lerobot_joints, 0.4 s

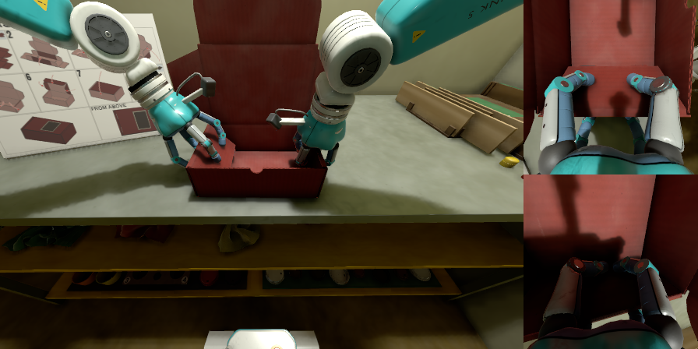R joints 85 34 -104 96 -112 56 -43, 472 -108 24, 26 1 -97, 67 -72 17, 13, tips 0 -13 119, 13 0 119, 0 13 120, -13 0 120. L joints 83 46 -105 94 -69 34 -88, 461 114 47, 0 -45 -89, -72 -62 31, 58, tips 0 38 123, 38 0 123, 0 -34 122, -33 0 122. Torso joints 470. Base. Head 0 43. Camera 158 0 268, 73 0 -68, 0 -100 0
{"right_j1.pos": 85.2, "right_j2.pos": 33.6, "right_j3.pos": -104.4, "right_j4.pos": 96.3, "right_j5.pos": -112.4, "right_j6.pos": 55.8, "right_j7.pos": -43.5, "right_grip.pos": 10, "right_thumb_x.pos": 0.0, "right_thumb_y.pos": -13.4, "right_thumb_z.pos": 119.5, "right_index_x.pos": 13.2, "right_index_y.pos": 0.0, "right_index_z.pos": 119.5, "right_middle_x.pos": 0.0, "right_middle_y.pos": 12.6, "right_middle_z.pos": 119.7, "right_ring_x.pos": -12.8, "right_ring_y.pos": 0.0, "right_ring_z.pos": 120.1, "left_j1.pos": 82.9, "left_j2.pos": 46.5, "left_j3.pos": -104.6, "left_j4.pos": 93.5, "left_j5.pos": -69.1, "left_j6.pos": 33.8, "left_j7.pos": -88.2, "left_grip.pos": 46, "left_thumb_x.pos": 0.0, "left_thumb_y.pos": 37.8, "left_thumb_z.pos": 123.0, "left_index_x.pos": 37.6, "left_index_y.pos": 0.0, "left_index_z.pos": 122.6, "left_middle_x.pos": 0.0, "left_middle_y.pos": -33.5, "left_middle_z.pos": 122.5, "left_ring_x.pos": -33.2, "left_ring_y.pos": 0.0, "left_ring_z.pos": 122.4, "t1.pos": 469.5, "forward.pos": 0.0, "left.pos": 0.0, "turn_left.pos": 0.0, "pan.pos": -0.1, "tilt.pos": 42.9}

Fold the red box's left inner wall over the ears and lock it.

{"right_j1.pos": 84.7, "right_j2.pos": 32.9, "right_j3.pos": -104.3, "right_j4.pos": 95.4, "right_j5.pos": -112.1, "right_j6.pos": 55.2, "right_j7.pos": -43.9, "right_grip.pos": 0, "right_thumb_x.pos": 0.0, "right_thumb_y.pos": -10.4, "right_thumb_z.pos": 118.5, "right_index_x.pos": 2.2, "right_index_y.pos": 1.0, "right_index_z.pos": 114.5, "right_middle_x.pos": 1.0, "right_middle_y.pos": 3.3, "right_middle_z.pos": 115.5, "right_ring_x.pos": 1.5, "right_ring_y.pos": 1.0, "right_ring_z.pos": 111.1, "left_j1.pos": 93.1, "left_j2.pos": 35.0, "left_j3.pos": -115.8, "left_j4.pos": 90.2, "left_j5.pos": -76.2, "left_j6.pos": 39.0, "left_j7.pos": -71.6, "left_grip.pos": 35, "left_thumb_x.pos": 0.0, "left_thumb_y.pos": 30.7, "left_thumb_z.pos": 121.3, "left_index_x.pos": 27.8, "left_index_y.pos": 0.0, "left_index_z.pos": 121.1, "left_middle_x.pos": 0.0, "left_middle_y.pos": -24.3, "left_middle_z.pos": 120.7, "left_ring_x.pos": -23.9, "left_ring_y.pos": 0.0, "left_ring_z.pos": 120.7, "t1.pos": 471.7, "forward.pos": 0.1, "left.pos": 0.0, "turn_left.pos": 0.0, "pan.pos": -0.1, "tilt.pos": 42.9}
